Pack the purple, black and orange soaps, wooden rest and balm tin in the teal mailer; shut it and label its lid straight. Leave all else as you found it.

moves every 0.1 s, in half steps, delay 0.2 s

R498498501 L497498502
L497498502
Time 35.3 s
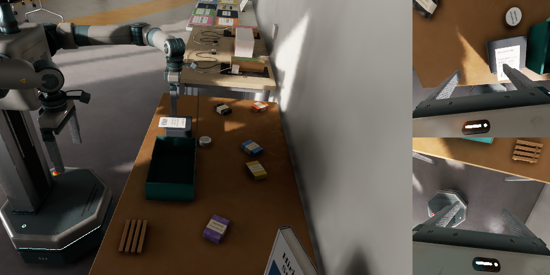C536 R401657425500600500500500400128e328569385 L473674540500600500500500400128e425616610

L494498506 B502500498
L491498513500498500500 B503500496
L487498517 B505500494
L482498523500496500500 B507499493
L476498530500496500500 B509499492
L474498534500494500500 B509499490
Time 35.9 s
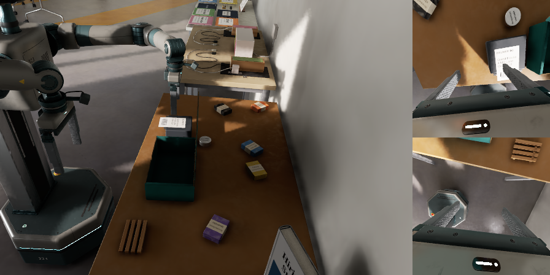C536 R401657423500600500498500400128e328569384 L473673539500600500500500400128e426616610

L470500539500494500500 B510499488
L465498545500494500500 B512499487
L462498548500492500500 B514499486
L461500552498492501500 B515499485
L459500556498492501500 B515499483
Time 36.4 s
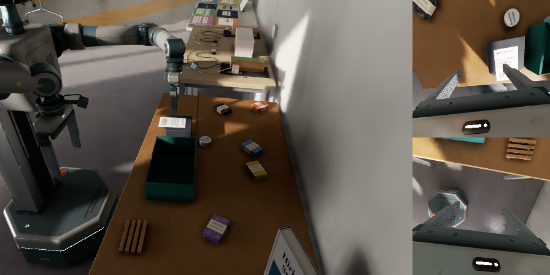C536 R402656419500600500494500400128e327569383 L473673539501600500499500400128e433617613

L454498559500492500500 B516499483
L452496559501490502500 B516499482
L451496561501490502500 B517499482
L453498563501490502500e483498562 B517498481
L452498565500490500500e480496568 B517498481
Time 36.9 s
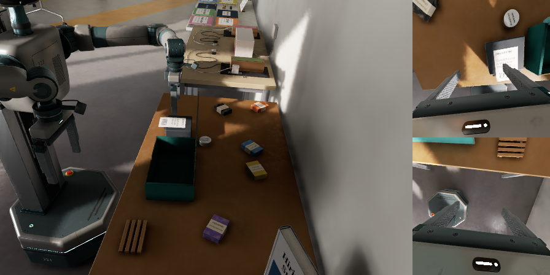C536 R402656412500600500488500401128e326569381 L473673538501600500499500400128e443618618

L452498564500490500500 B517498481
R497496503 L449498563498490501500 B517499482
L451498562500490503500 B517499483
L453500561500490503500 B516499483
L455500558501492501500 B515499483
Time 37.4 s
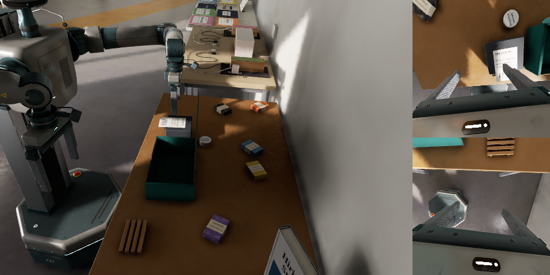C536 R403656405500600500482500402128e324570379 L473673538501600500499500400128e454618620

L458498554500492500500 B514499484
L460498550500492500500 B514499486
L463498548 B513499487
L468500544501494501500 B511499488
L471500539501494501500 B509499489
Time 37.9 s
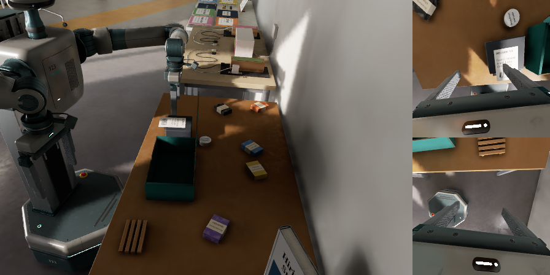C536 R403656399500600500476500403128e322570377 L473673539501600500500500400128e463618622

L473498535 B508499491
L477498528500496500500 B507500493
L483498522 B505500495
L488498516500498500500 B503500496
L492498512500498500500
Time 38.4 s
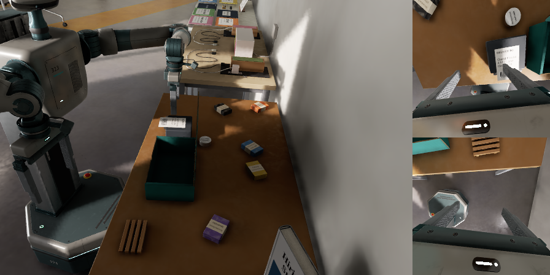C536 R402657395500600500473500404128e321570376 L473673539500600500500500400128e468619623

hold
hold
hold
hold
E503500
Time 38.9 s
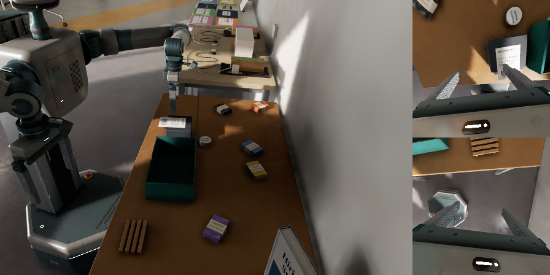C536 R402656394500600500472500404128e321570376 L472673540500600500500500400128e469619624

E521500
E550500
E579500
E593500
E585500
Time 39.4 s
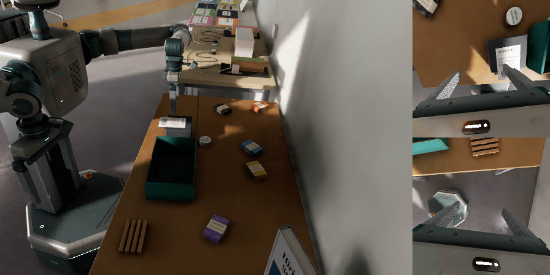C536 R402656394500600500472500404128e321569376 L472673540500600500500500400128e469619624

E557500
hold
hold
hold
hold
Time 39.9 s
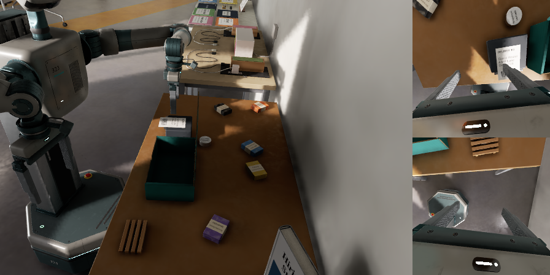C536 R402656394500600500472500404128e321569376 L472673540500600500500500400128e469619624

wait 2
L519500516499508498460
L542504530499518496460
L575508554495534493462
L602512571494546490500
L622512585493554488500
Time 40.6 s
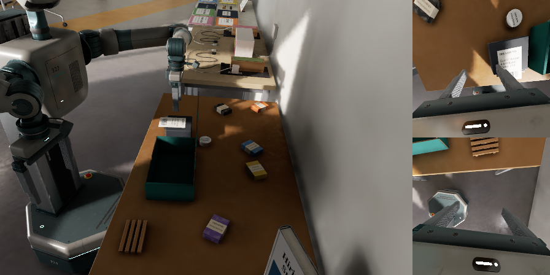C536 R402657394500600500472500404128e321569376 L476674542501600500495500400079e468619625

L632514592494558485500
L637514594494560485500
L639516595494560485500e469510551
L639516593494560485500
L634514593494558485500
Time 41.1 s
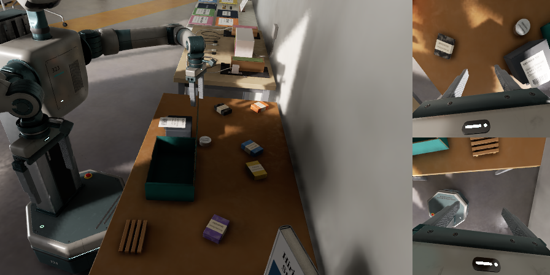C536 R402656394500600500472500404128e321570376 L500677558507600493459497409080e462623638

L622512585494554485500
L604510572495546487500
L581508556496536489500
L559504539496526491500
L535502523
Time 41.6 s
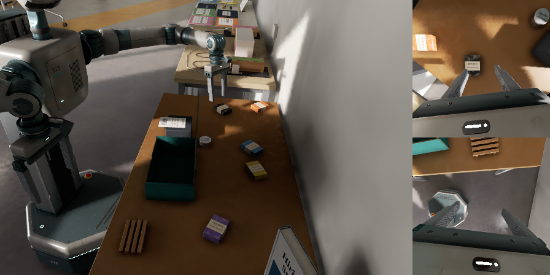C536 R402656395500600500472500404128e321570376 L525680575511598486428498430080e458625645

L517498510500508496500
hold
L500498500
hold
hold
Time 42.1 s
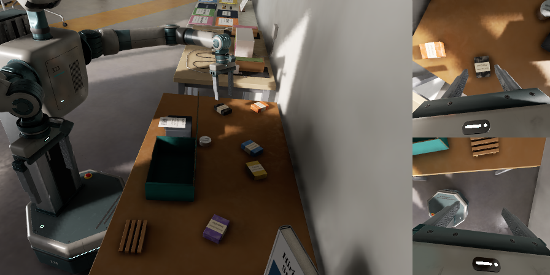C536 R402656395500600500472500404128e321570376 L531680579513598484422500437080e457626645

hold
hold
L496496501
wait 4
L499522496500502500503
L499546492
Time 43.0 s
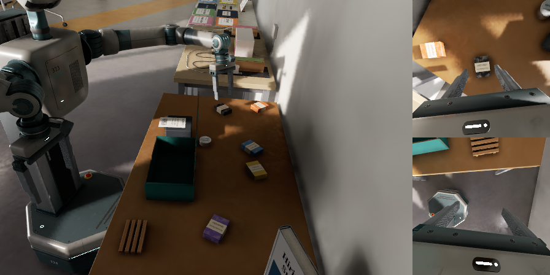C536 R402656395500600500472500404128e321570376 L530680579513598484422500437080e457626645

L498572490
L499580492500502500500e500530496
L499572496
L497556499
L498542501
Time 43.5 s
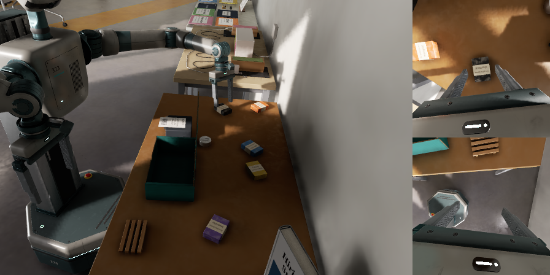C536 R402656394500600500472500404128e321570376 L531691577513598484421500438083e458630644

L498532501
L498520501
hold
hold
L498500501500500500466
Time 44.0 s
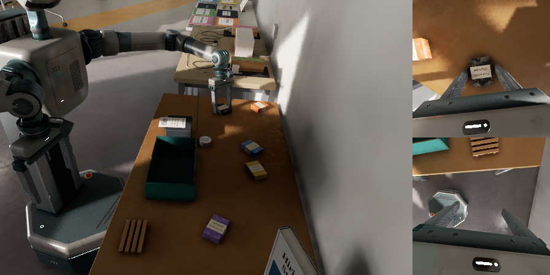C536 R402656395500600500472500404128e321569376 L531699577513598484421500438083e457633644

hold
hold
hold
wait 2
R513504499499510498460 L497474497
R528512495497522497460 L488448487500494500500
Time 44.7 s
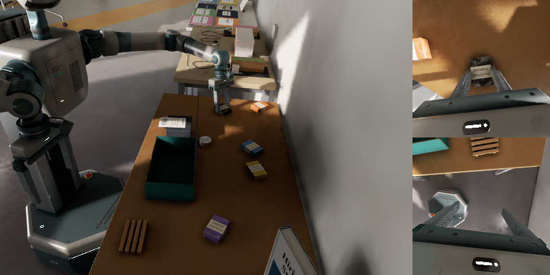C536 R402656395500600500472500404128e321569376 L531699577513598484421500438054e457633644

R554524489494538496472 L467428460500480500500
R572534486491552495500 L439424429500464500500
R590542483491564493500 L417432400500450500500e517472478
R602546481490570491500 L404440383500442500500e529474458
R608548480489574489500 L396448376498438501500e537474442
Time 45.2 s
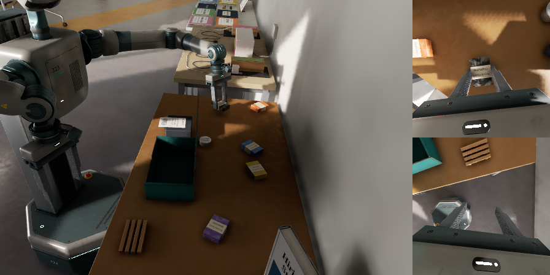C536 R411660393501600497453498412086e329565377 L525689571515598485429500429054e458630644

R610548479489576489500e640482528 L392452371498436501500
R610550479489578489500e632516512 L392454371498436501500
R608550480489578489500e621546495 L391456369499438503500
R606548479489576489500e612564490 L398460364499442503500
R600544480489570489500e605564493 L406464357501448502500
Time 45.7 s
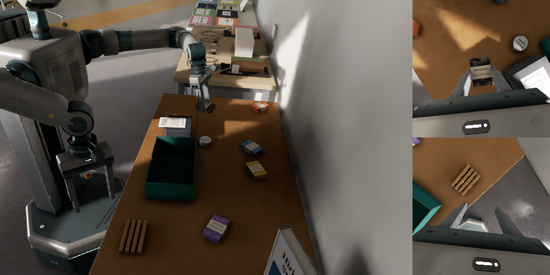C536 R432670389502599488416495446086e355559383 L505679546520598493464500407054e465625633

R586538483489562489500e594552503 L418472350500458500500
R572532486492552490500e580544507 L429478343500466500500
R555524491493540492500e561536506 L442488338498476501500
R538516493496530495500e544532502 L451494334498484501500
R523508497e528522500 L461500333
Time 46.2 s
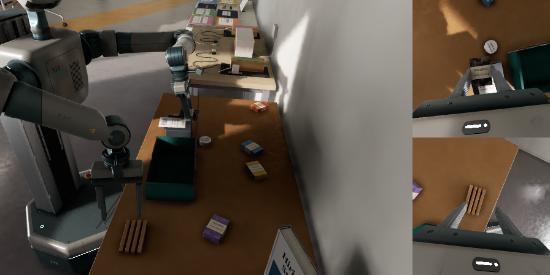C536 R450679385501598481401498488086e375570382 L489674517521598500495501400054e475620605

L468504334
L473504347
R499498503499500498500 L479504366
L485502398
L490502426
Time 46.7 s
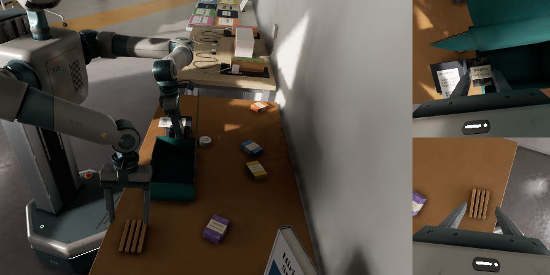C536 R454680384500598479400500498086e380573382 L482674484520598501501501400054e477619571

L494500459
hold
hold
L498498501
hold
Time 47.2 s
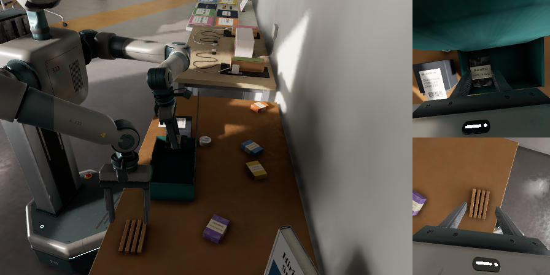C536 R454681384501598479400500497086e380573382 L480675472521598500500500400054e474619556

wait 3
R497494503
hold
R497494503
hold
hold
R501520497500502500504 L499520503
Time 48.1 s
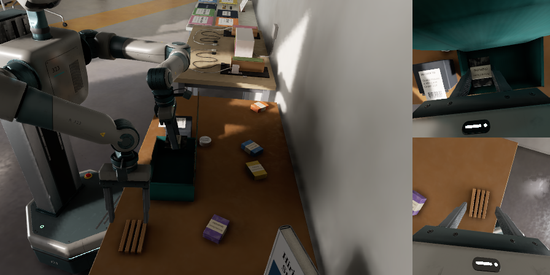C536 R454680384501598479400500497086e380573382 L480675472520598500500500400054e474619556

R505544491 L500544500500502500500
R506570489500504500500 L500574500
R507580491 L500592500
R504570494 L498590501e499550503
R501554497 L497580503e498546501
R498538501 L497560503499500498500
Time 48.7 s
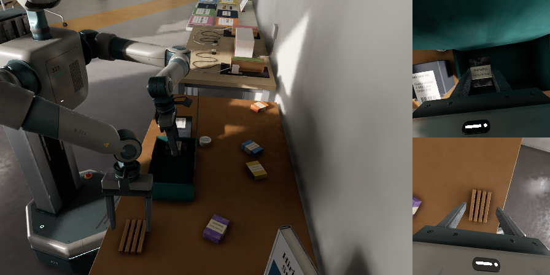C536 R455689383500598480400500499090e383578382 L481684472520598500499500400054e474625556

R497530503 L497544503
R499520503 L499526503
hold
hold
hold
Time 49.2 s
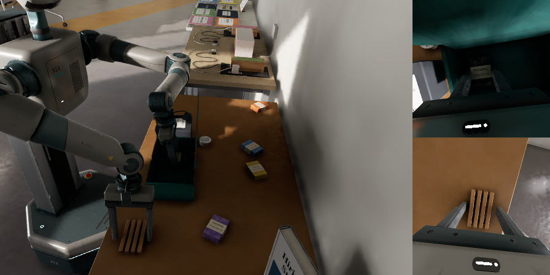C536 R455698382500598479400500499090e387582382 L480697472521598500499500400054e474632557

R499496503500500500466 L498498501500500500513
hold
hold
L499498503
hold
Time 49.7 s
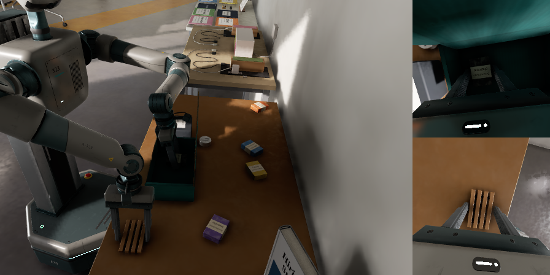C536 R455699382500598480400500499063e387582382 L480698472521598500499500400067e474633556

hold
R499484503500498500504 L499474503
R501470502 L499446503
R505456502500494500500 L499406503
R510448503500490500500 L499378509
R522438502497482499500 L503372540e507426529
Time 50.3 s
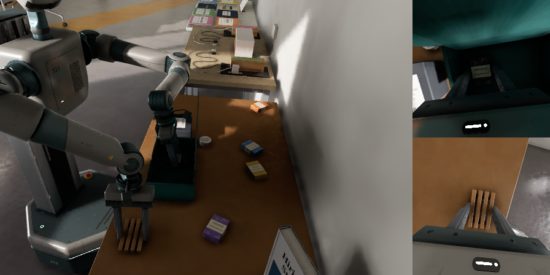C536 R455696382500598480400500499063e386582382 L481693472521598500499500400067e474631557

R534434504498474501500 L509384576e513434566
R541430505498466501500 L516410616e517440607
R547430509500460500500 L522432640500500500514e514434637
R548436513500456500500 L523448654e508448650
R550442517499454498500 L523456659e500464657
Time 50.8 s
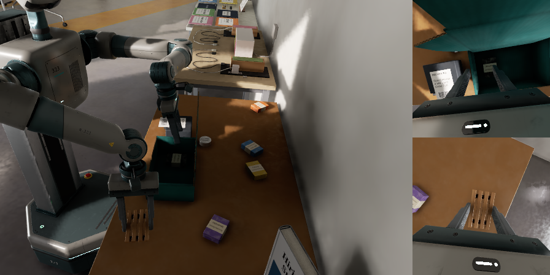C536 R461685383503598479401500483063e385578383 L482672483521598500499500400067e476618565

R546450524499454498500 L529462659501500502500e493480654
R542460535499452498500 L544468657
R536468546500452500500 L567482646
R529476557500452500500 L590496634
R525484568500452500500 L609510620502496499500
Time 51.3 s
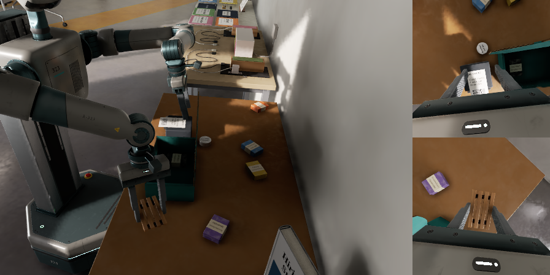C536 R470675387510598482411500454063e386576384 L489664513521598499499499400081e476610595

R520492576500452500500 L622518611503492497500
R514498583500452500500 L627524606503484492500e483516561
R512500588500452500500 L630524605504478488500
R510502591502452499500 L632524604507472484500
R510502591502452499500 L633522606506468483500
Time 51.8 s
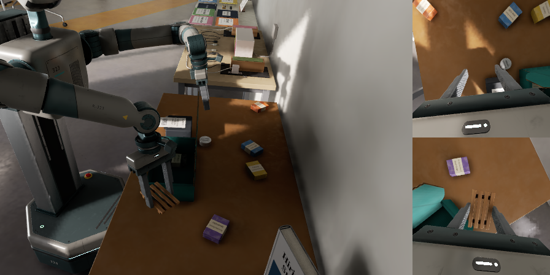C536 R475673400515598485431500427063e388574387 L511666536522598501504500400081e472614615

R510502589502452499500 L634522604507466480500
R509504587500452500500e530510516 L635524605507466480500
R509502587500452500500e533512517 L633524606507466480500
R508502585500454500500 L633522606507466480500
R509502581502458499500 L632522604507464480500e508512477
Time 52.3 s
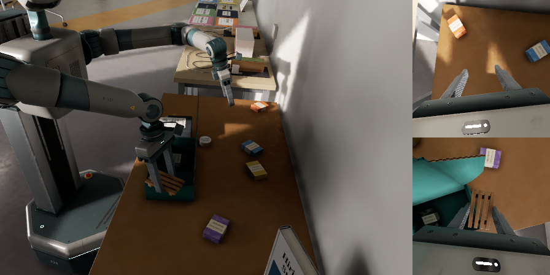C536 R477674418519598491459500409063e393574390 L538671557531594511525503403081e470617621

R507502572502462499500 L632520604507464480500e512510465
R507502566500464500500 L630520603507466480500
R504502559500468500500e525522509 L626520600507466480500
R504500548500474500500e523526504 L613518588507470480500
R502500538500478500500e519528499 L598514577506474483500
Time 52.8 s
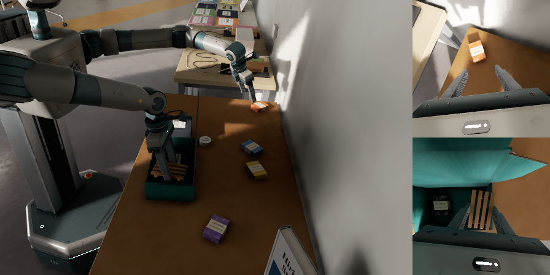C536 R479674433521598497485500401063e398575393 L564676578538590523547502412081e471619617

R501498530502484499500e517524500 L575508558505480485500
R500498526502486499500e514524499 L553504541504486490500
R499498518 L530502522503492492500
L514500509
R499500503500498500500
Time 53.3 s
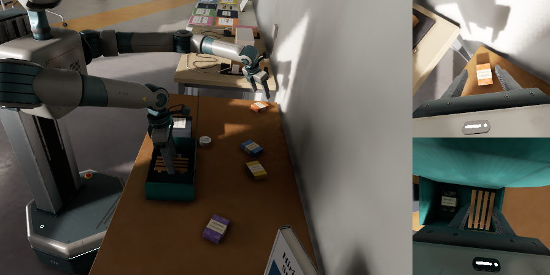C536 R480675440521598500499500400063e401579393 L581679591541586531561500420081e475621606

R498498501
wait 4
R497500499 L497496497
hold
hold
L495496498
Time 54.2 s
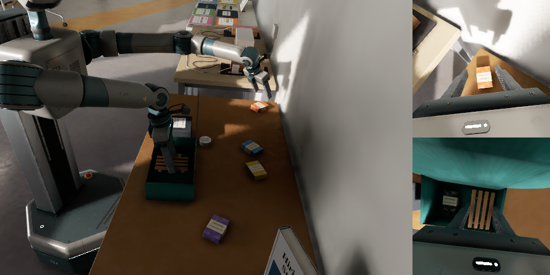C536 R480675441521598500500500400063e401580393 L582679592542585532561500421081e475622604

hold
hold
hold
R496520501 L494520496
R496544500 L490544491
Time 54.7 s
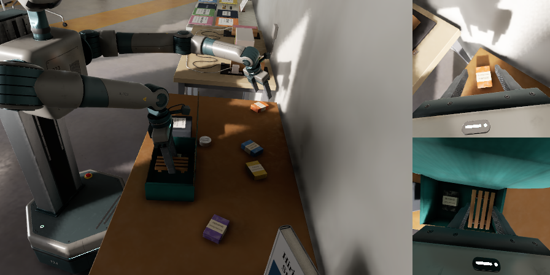C536 R480675440521598500500500400063e401580393 L582679592542585532561500421081e475622604

R496576500e525548497 L487570490
R497592499e528560495 L490580491
R496588500e526560494 L493572494
R496562500 L495556498
L496532500
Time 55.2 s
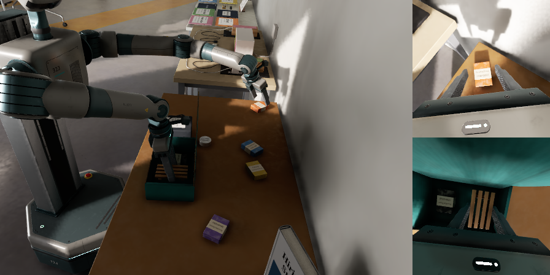C536 R480686440520598500500500400063e404585393 L581690590542585533561500421081e475627604

hold
hold
hold
hold
R497500499 L497496499
R497504499
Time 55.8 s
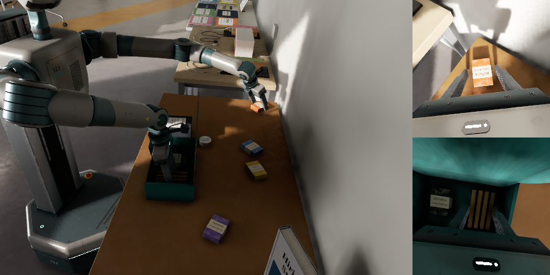C536 R480692440521598500500500400063e405590392 L581696590542585532561500421081e475631604

R497514499e504520500 Le503506490
R498524501e504532500 Le503512492
R498530501e503538501 Le501516493
R498526501e503534503
R498516501
hold
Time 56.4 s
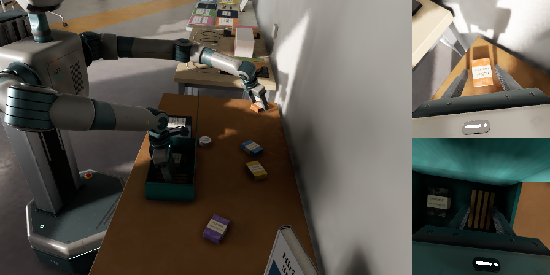C536 R480696440521598500500500400063e406593392 L581696590542585532561500421081e475632604

hold
hold
R497500499500500500513 L497506499
L499510498500502500500
L499514498
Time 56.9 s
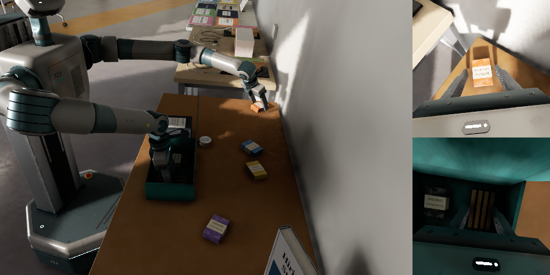C536 R480698440521598500500500400063e405595392 L581695590542585532561500421081e475632605

L499514498
R498498501
hold
hold
L496500501500500500465
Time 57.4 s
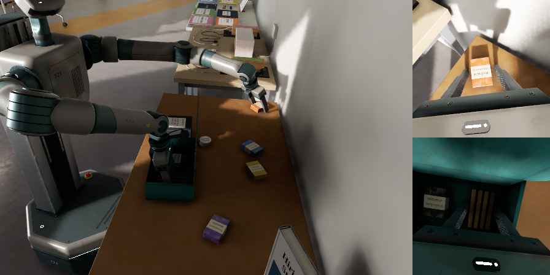C536 R480698440521598500500500400076e405595392 L581698590542585532561500421081e475634604

hold
hold
hold
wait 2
R498474501 L493480499
R498446501 L487462494
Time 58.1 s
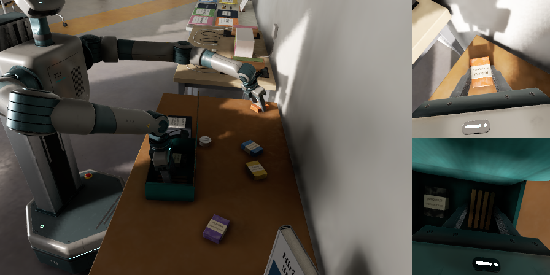C536 R480698440521598500500500400076e406595392 L581698590542585532561500420054e475634604

R498402501 L469446482500504500500
R492374497e467446498 L446442468500508500500
R475368482499492498500e448448484 L422448451500510500500
R452384461497486499500e428460466 L407456440500512500500
R420430435493474499500e405484441 L395464432500514500500
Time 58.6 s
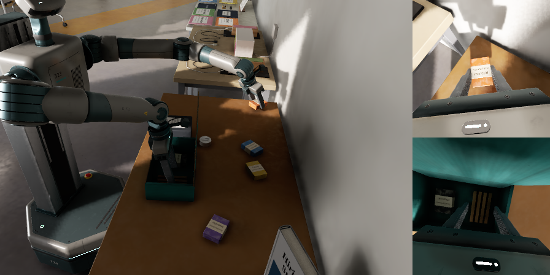C536 R480684440521598500501500400076e402589392 L576691587543585531559500419054e474631608

R394474413491466499500e387510422 L389470428501514502500
R376506401491460499500 L386474425499514503500
R371520394490458497500e360524420 L383478424499514503500
R369524393488458498500 L383478424499516503500
R368526396488458498500 L384478426501516502500e497488508
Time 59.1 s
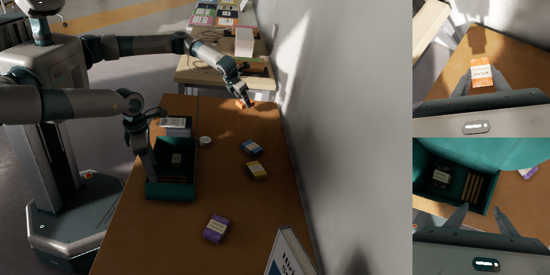C536 R463674426522597500520495402076e383586380 L556685573546585527551500414054e471627620

R368526396489458500500 L384478426500516500500
R368526396489458500500 L384478426500514500500
R368526396489458500500e328610453 L384478426501514502500e505488485
R368526396488458498500 L384478426501514502500e508484477
R368526396488458498500 L384478426501516502500
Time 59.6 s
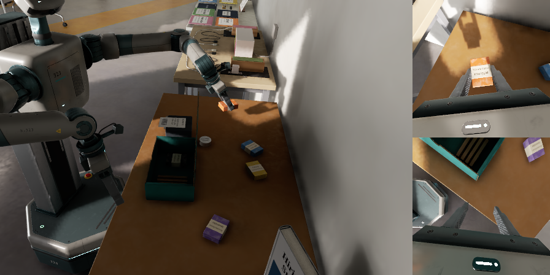C536 R437679405524597500547488413076e350596366 L534681559549584522542500409054e469626623

R374526395487456499500 L386478425501516502500
R391524395486448501500 L387478422499516503500e516486453
R415524401484444502500 L395480426499514503500e514460449
R447516426486454503500 L424488444498510501500e510458455
L456494470500506500500e506472472
